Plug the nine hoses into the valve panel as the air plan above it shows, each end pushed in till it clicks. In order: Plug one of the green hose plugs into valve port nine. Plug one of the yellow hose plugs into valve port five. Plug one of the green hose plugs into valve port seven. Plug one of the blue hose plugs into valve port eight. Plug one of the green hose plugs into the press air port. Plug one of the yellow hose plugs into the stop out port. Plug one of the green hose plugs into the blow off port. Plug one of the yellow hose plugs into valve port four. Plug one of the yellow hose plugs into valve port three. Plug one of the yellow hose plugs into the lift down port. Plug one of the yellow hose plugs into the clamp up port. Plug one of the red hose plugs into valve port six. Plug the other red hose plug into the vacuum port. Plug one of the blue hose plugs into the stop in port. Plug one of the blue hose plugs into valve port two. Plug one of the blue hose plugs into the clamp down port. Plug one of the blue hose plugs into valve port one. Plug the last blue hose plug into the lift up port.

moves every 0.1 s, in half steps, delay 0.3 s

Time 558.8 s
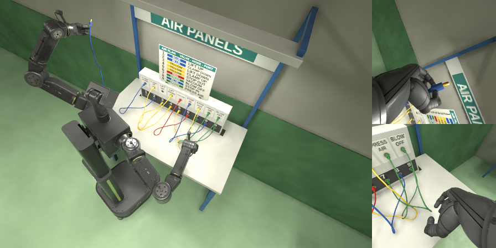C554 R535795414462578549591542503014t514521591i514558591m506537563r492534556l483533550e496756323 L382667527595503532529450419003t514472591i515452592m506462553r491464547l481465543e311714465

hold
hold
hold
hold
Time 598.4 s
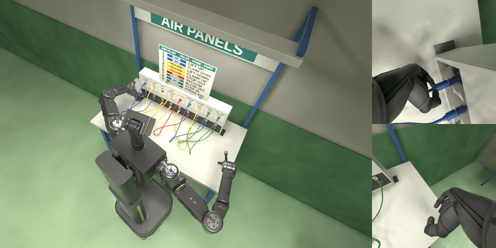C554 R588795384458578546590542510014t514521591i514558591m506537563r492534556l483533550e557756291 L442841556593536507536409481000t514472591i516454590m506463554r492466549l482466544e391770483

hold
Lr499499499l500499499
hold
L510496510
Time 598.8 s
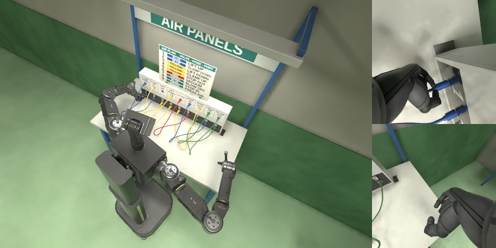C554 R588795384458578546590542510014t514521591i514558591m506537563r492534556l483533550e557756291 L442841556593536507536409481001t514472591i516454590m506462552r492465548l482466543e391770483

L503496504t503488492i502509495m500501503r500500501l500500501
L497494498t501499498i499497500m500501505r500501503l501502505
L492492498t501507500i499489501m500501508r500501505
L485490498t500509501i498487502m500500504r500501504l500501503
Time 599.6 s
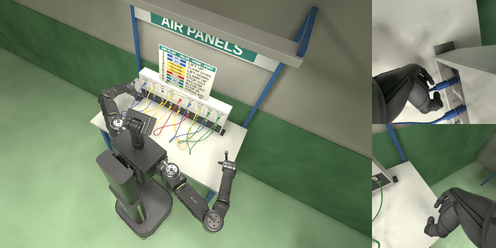C554 R588795385458578546590542510014t514521591i514558591m506537563r492534556l483533550e557756291 L442840556593535507536409481010t514476591i515445591m506463559r491466551l482466547e389769483

L433486431502502501500m500500501r500500502l500500501
L427480422502504505500
L417468431507508513500r500500501
L407452445510512519500
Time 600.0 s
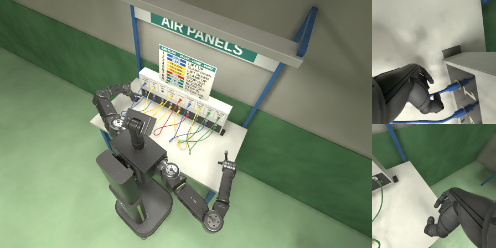C554 R588795385458578546590542510014t514521591i514558591m506537563r492534556l483533550e557756291 L433838551593535508536409481014t514479591i514442592m505463562r491466554l482466549e382767479

L399438464514516528500
L393430474516520532500e445478435
L397438474518526538500e453484441
L407452469514532540500e462488449
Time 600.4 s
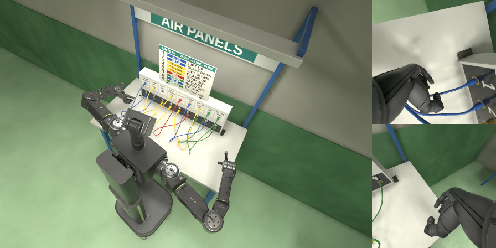C554 R588795385458578546590542510014t514521591i514558591m506537563r492534556l483533550e557756291 L418833540591542506542413475014t514479590i514442592m505464562r491466555l482466549e368761468

L422474459510538544500e472490459
L437492449506544547500e479492468
L447506443504548550500
L451512440503550552500
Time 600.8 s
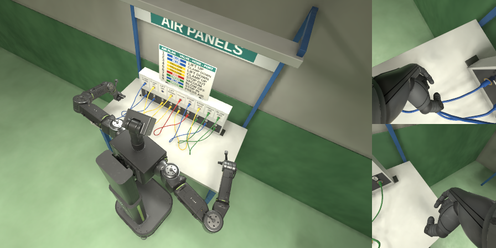C554 R588795385458578546590542510014t514521591i514558591m506537563r492534556l483533550e557757291 L401824535580561498555426460014t514479590i514442592m505464562r491466555l482466549e359758457

L453516437503548552500
L454518435503546552500
L454518435505542553500
L456518436505540553500
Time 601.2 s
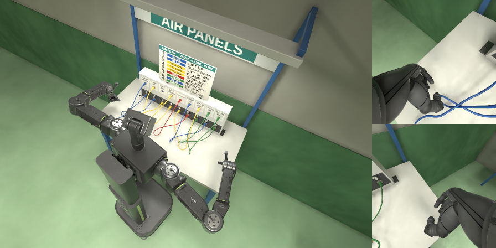C554 R588795385458578546590542510014t514521591i514558591m506537563r492534556l483533550e557756291 L391825525556581481560445442014t514479590i514442592m505464562r491466555l482466549e356756451

L457516437506538551500
L462516442508534548500e488484468
L469512453506526538500
L480510466505516528500
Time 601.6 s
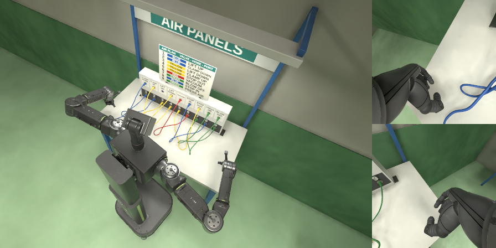C554 R588795385458578546590542510014t514521591i514558591m506537563r492534556l483533550e557756291 L383829514522594473558465426014t514479590i514442592m505464562r491466555l482466549e353752446

hold
L496502491
hold
L498500499
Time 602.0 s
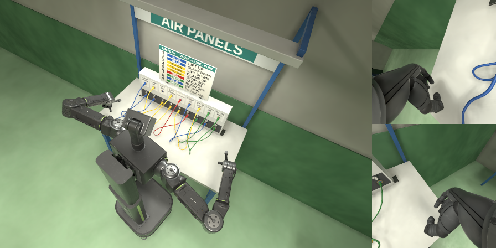C554 R588795384458578546590542510014t514521591i514558591m506537563r492534556l483533550e557756291 L377831506497597475553480417014t514479590i514442592m505464562r491466555l482466549e352750441

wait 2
B499500505
B495498518
B490496534
B486494549
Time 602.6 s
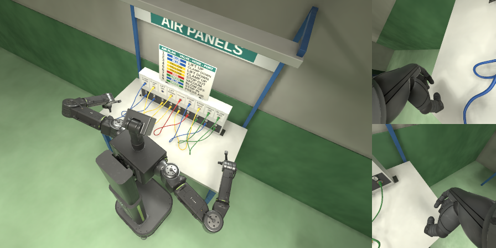C554 R588795385458578546590542510014t514521591i514558591m506537563r492534556l483533550e557756291 L377831506496597475552481417014t514479590i514442592m505464562r491466555l482466549e352750441

B483493561
B482492568
B481492568
B482493564
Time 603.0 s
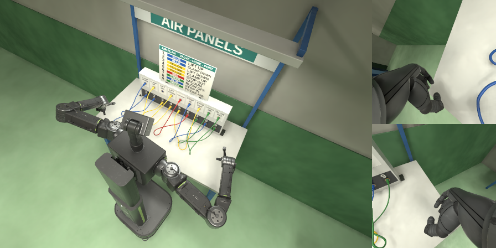C554 R585795393454578542589542518014t514521591i514558591m506537563r492534556l483533550e562756297 L363832495498597475560481422014t514479590i514442592m505464562r491466555l482466549e344750428

B485494555
B489496542
B493497525
hold
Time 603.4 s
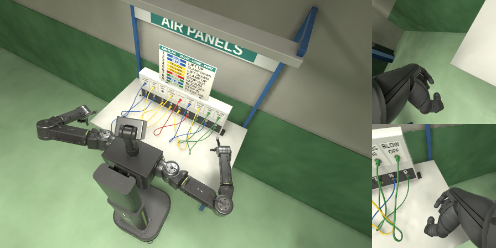C554 R575795410447578532584542535014t514521591i514558591m506537563r492534556l483533550e572756311 L338831466503597475574481435014t514479590i514442592m505464562r491466555l482466549e333750397

hold
hold
hold
hold
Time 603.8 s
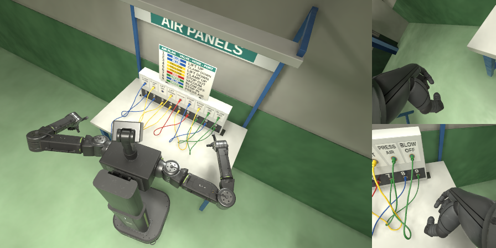C554 R570795416444578528580542542014t514521591i514558591m506537563r492534556l483533550e575756318 L329831453505597476579481442014t514479590i514442592m505464562r491466555l482466549e330750384

L504508500500508504500
L509518505498518508500
L519538511498534515500
L525552516497548521500
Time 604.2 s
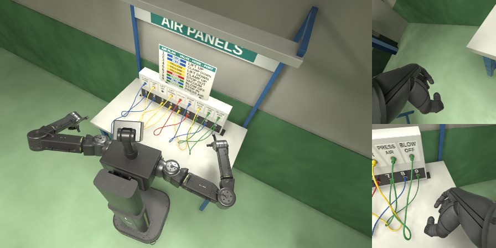C554 R570795417444578528580542542014t514521591i514558591m506537563r492534556l483533550e575756318 L329831453505597475579481442014t514479590i514442592m505464562r491466555l482466549e330750384

L533566519499558527500
L535572520502562529500
L537574521504564530500
L536576518507564529500
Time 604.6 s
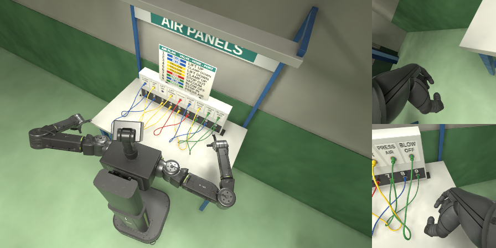C554 R570795416444578528580542542014t514521591i514558591m506537563r492534556l483533550e575756318 L332837455494596474570486430014t514479590i514442592m505464562r491466555l482466549e330751388

L537576516508566530500
L540576511510566526500
L549574498510566524500
L562574480505566519500
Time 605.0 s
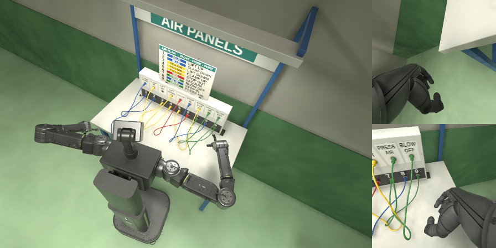C554 R570795417444578528580542542014t514521591i514558591m506537563r492534556l483533550e575756318 L336849459469593482541496409014t514479590i514442592m505463562r491466555l482466549e330755399

L578572459499568513500
L590570443493568512500
L597568433491570511500
L599568430491570511500
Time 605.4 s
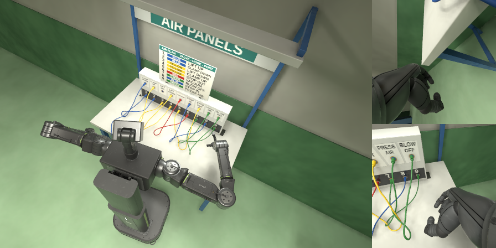C554 R570795417444578528580542542014t514521591i514558591m506537563r492534556l483533550e575756318 L344862460452587502503504400014t514479590i514442592m505464562r491466555l482466549e333762409

L599568430492570514500
L599570430492570514500
L599570430494570515500e536580522
L595570432497570514500e537584512
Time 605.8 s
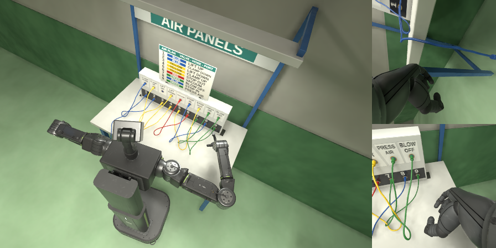C554 R570795417444578528580542542014t514521591i514558591m506537563r492534556l483533550e575756318 L360874451449584519463499407014t514479590i514442592m505464562r491466555l482466549e337770416

L584572440505562516500
L572574453514554517500
L552576477526538515500e554602485
L533578498539524513500e553606463
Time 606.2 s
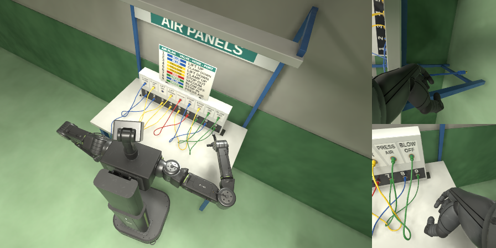C554 R570795417444578528580542542014t514521591i514558591m506537563r492534556l483533550e575756318 L377886440453580537429491430014t514479590i514442592m505464562r491466555l482466549e343784421

L518580513547512510500e556608442
L509576517548506509500e562604434
L506560515540502506500e557584440
L501542510529500505500e546560455
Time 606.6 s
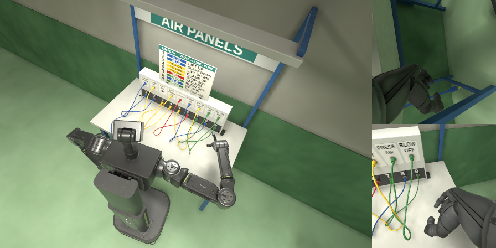C554 R571795417444578528580542542014t514521591i514558591m506537563r492534556l483533550e575756318 L387899436458570558414491450014t514479590i514442592m505464562r491466555l482466549e352801420

L499524506517500503500e526534474
L498510503
hold
hold
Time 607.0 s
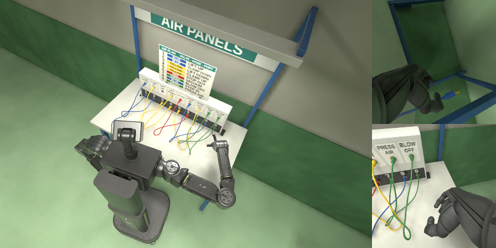C554 R570795416444578528580542542014t514521591i514558591m506537563r492534556l483533550e575756318 L389908439458553574413499451014t514479590i514442592m505464562r491466555l482466549e361816410

hold
hold
hold
L497502501
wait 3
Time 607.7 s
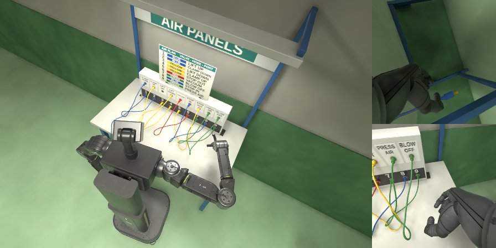C554 R571795416444578528580542542014t514521591i514558591m506537563r492534556l483533550e575757318 L389910439457549576413500451014t514479590i514442592m505463562r491466555l482466549e363818408

L496502503
L492506509497500501500e497498496
L485512519494500499500e494496494
L480518528491500500500
L475522532491500500500
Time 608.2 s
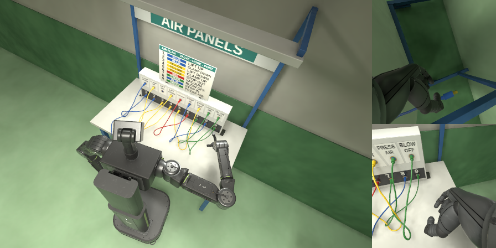C554 R571795416444578528580542542014t514521591i514558591m506537563r492534556l483533550e575757318 L388911440457549576413500451014t514479590i514442592m505464562r491466555l482466549e363818408

L476522535490500501500
L479518529491500500500
L484514521
L491508509496500500500
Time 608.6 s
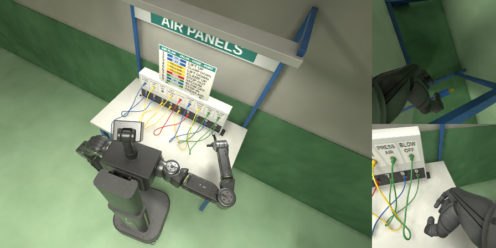C554 R571795416444578528580542542014t514521591i514558591m506537563r492534556l483533550e575756318 L385914444457552574413498451014t514479590i514442592m505464562r491466555l482466549e363818408

hold
hold
hold
L498500503
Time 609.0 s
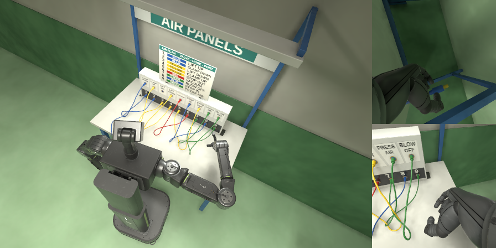C554 R571795417444578528580542542014t514521591i514558591m506537563r492534556l483533550e575756318 L382917448457555572413496451014t514479590i514442592m505464562r491466555l482466549e363818409

L497500505
L495500509
L495502513498500499500
L493502517
L492502518
